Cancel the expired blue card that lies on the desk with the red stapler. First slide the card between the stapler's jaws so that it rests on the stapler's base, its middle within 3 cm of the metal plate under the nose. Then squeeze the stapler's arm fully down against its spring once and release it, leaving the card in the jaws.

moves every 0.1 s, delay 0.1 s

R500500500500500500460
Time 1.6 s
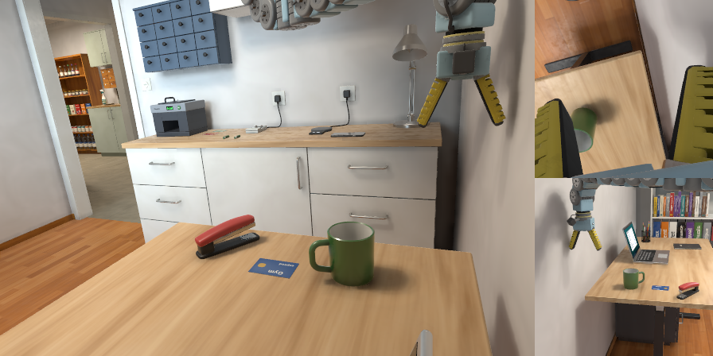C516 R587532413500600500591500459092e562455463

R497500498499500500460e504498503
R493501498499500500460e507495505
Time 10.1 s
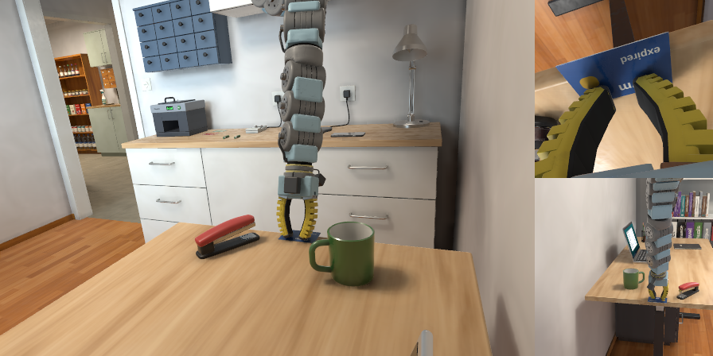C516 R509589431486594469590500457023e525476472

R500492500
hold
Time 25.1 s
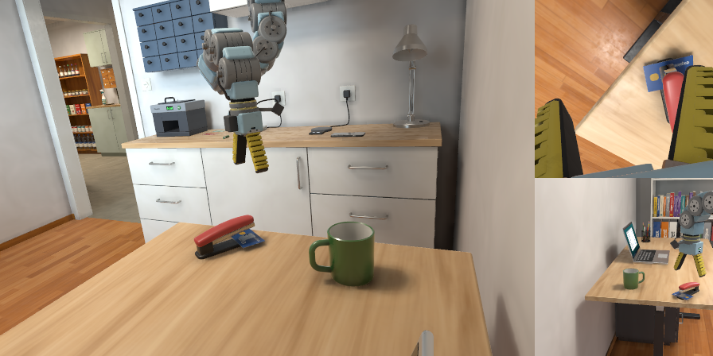C516 R486554455500600500549500413092e465494508

done
